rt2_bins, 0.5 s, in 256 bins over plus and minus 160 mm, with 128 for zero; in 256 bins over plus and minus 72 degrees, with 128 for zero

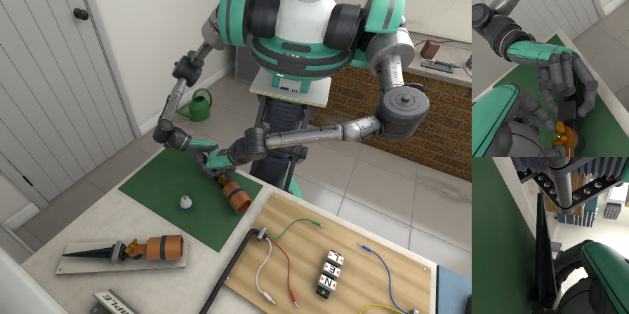R 364 -153 843, 44 66 -61, -84 54 -1, 28, tips 15 23 124, 22 66 125, 6 65 124, -10 43 56, -22 42 51. L 400 -118 882, 1 0 -100, 17 99 1, 10, tips 14 -29 125, 15 -64 125, 6 -44 74, -10 -40 66, -21 -39 59. Base. Camera 857 70 1481, -66 -21 -72, -33 94 3

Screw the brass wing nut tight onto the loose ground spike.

0 128 128 128 128 128 128 221 128 128 128 128 128 128 128 128 128 128 128 128 128 128 128 125 131 129 128 128 60 231 129 127 127 128 128 128 128 128 128 128 128 128 128 128 128 128 128 128
